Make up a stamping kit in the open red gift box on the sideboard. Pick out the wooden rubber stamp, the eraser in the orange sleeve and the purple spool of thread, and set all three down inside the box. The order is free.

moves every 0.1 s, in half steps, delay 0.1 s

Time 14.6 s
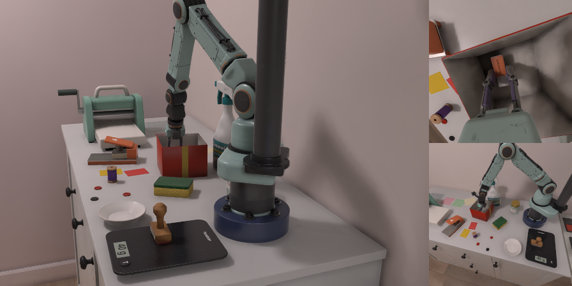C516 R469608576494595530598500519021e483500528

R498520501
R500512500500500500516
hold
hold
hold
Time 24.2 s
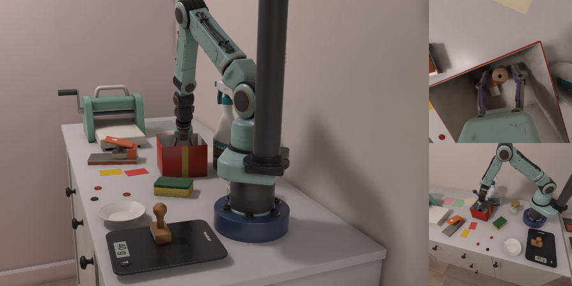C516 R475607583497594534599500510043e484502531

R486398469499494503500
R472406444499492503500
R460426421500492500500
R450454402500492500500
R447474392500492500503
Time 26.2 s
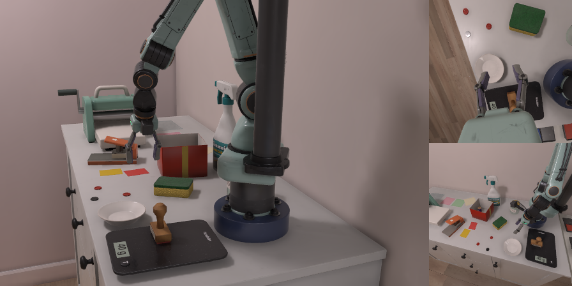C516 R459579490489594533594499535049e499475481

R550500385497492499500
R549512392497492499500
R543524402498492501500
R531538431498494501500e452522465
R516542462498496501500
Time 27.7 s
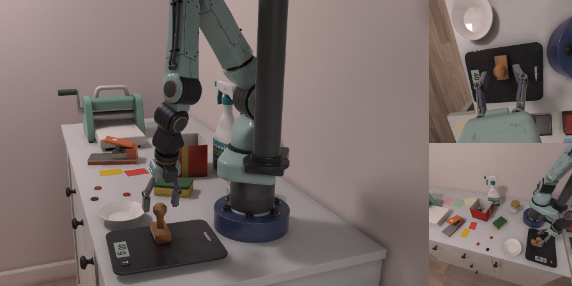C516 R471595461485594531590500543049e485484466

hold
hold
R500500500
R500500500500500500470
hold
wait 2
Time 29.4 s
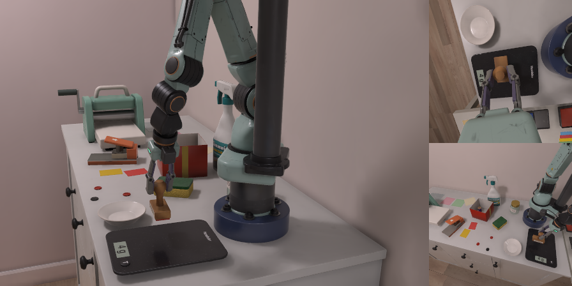C516 R471582462486594532592499540026e497477472

R460432587502508499500
R453458602500508500500
R450480613501508502500
R452492619501508502500
R461500621501508502500
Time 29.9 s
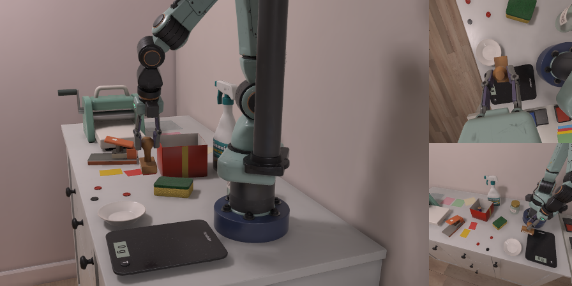C516 R462567482490594532594499534026e512473481

R469502623501508502500
R478502628501508502500
R488500629501508502500
R498500628501508502500
R511500626502508504500
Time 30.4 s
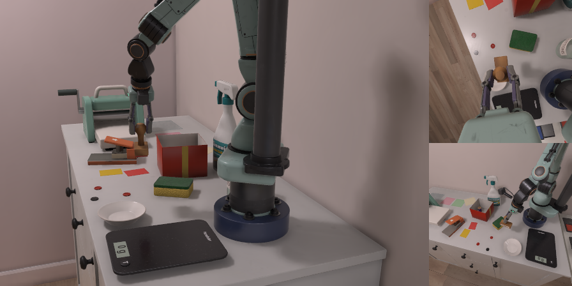C516 R455567511491594533596499528026e508473486

R524500625501508502500
R535500624501508502500
R545500621501508502500
R553500617501508502500
R560502613500508500500
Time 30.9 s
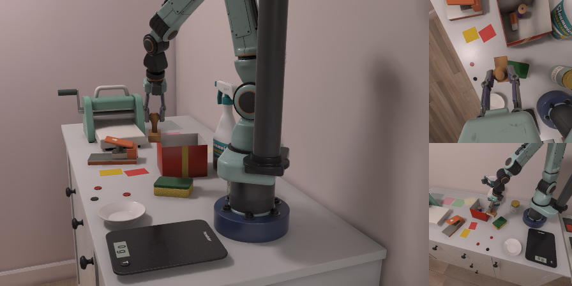C516 R461567540492594533598501522026e505474492

R565506608500508500500
R564516602502508499500
R558526591501508497500
R542538566501508497500
R525540539
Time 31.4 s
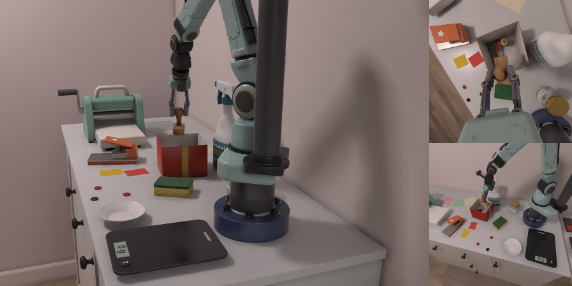C516 R475569564494594534599501516026e502477502

R511530517
hold
hold
hold
hold
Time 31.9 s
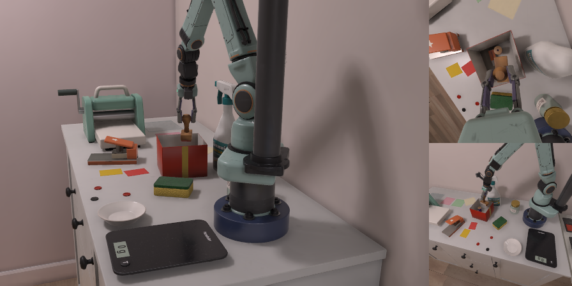C516 R479575569495594534599500513026e498480508

hold
R500528500
R500558500
R502584499
R502590499
R502582499
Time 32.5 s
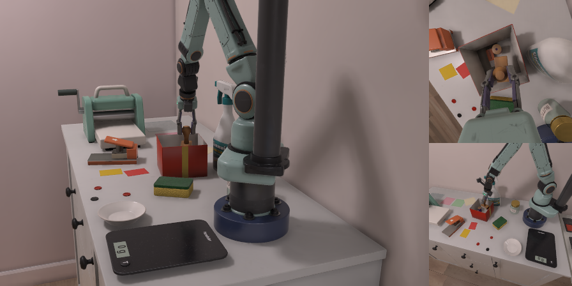C516 R479586569495594534599500513026e494483513

R502570499
R500552500
R500538500
R500520500
R500510500500500500517
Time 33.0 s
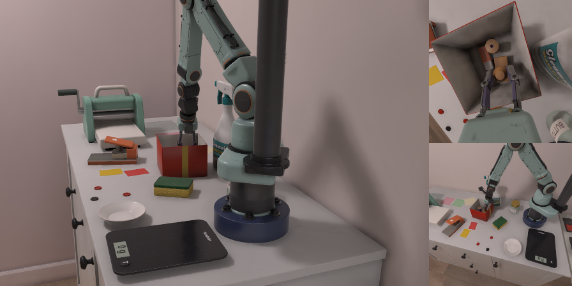C516 R479600569495594534599500513026e487492521

hold
hold
hold
hold
hold
R500470500
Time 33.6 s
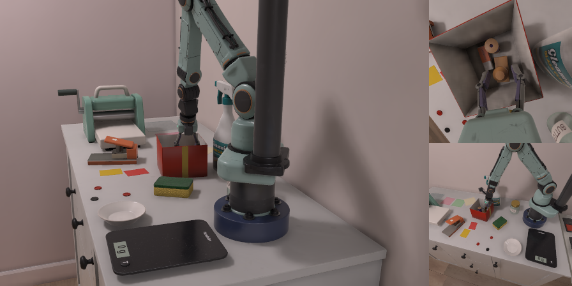C516 R479600569495594534599500513043e486493522

R499438498500500500510
R499404498
R495388496500500500535
R483384486
R471392475500500500533
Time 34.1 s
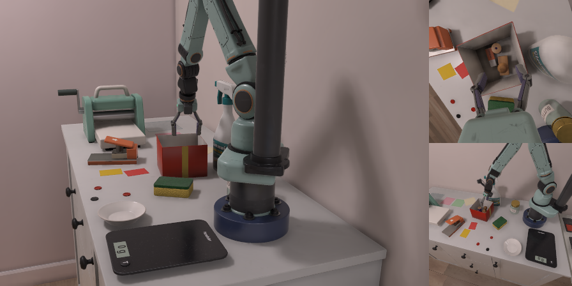C516 R478582569495594534599500513067e493484513

R466414471
R470436473
R480464484
R492486493
hold
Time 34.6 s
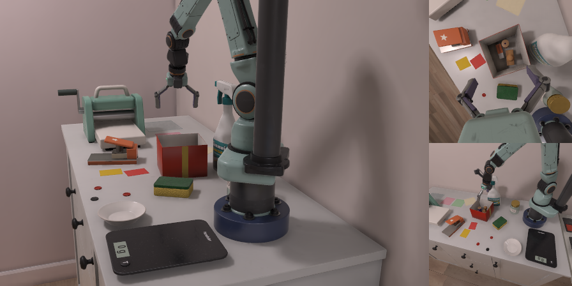C516 R472566563495594534599500513092e501477501

hold
hold
hold
hold
hold
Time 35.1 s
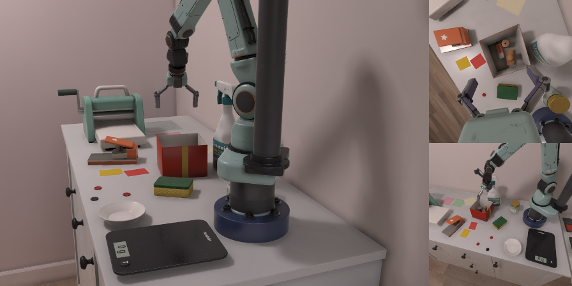C516 R472566563495594534599500513092e501477501

hold
hold
hold
hold
hold
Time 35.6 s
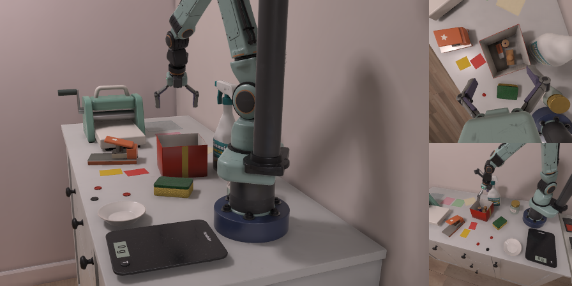C516 R472566563495594534599500513092e501477501

done
